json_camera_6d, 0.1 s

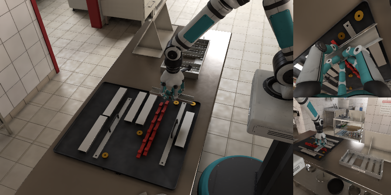R 116 -13 1219, 2 72 69, -35 65 -67, 36, tips 0 -31 147, 14 -4 140, 13 19 144, -13 19 145, -13 -4 140. Base. Camera 933, -4 -72 -69
{"arm": {"position": [0.116, -0.013, 1.219], "rotation": [0.936, 0.233, -0.263, -0.351, 0.655, -0.669], "gripper": 0.036, "thumb": [0.000, -0.031, 0.147], "index": [0.014, -0.004, 0.140], "middle": [0.013, 0.019, 0.144], "ring": [-0.013, 0.019, 0.145], "little": [-0.013, -0.004, 0.140]}, "base": [0.000, 0.000, 0.000]}

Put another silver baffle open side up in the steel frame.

{"arm": {"position": [0.131, -0.049, 1.256], "rotation": [0.936, 0.236, -0.260, -0.350, 0.660, -0.665], "gripper": 0.021, "thumb": [0.000, -0.015, 0.140], "index": [0.013, -0.004, 0.140], "middle": [0.016, 0.009, 0.141], "ring": [-0.016, 0.008, 0.141], "little": [-0.013, -0.004, 0.140]}, "base": [0.000, 0.000, 0.000]}
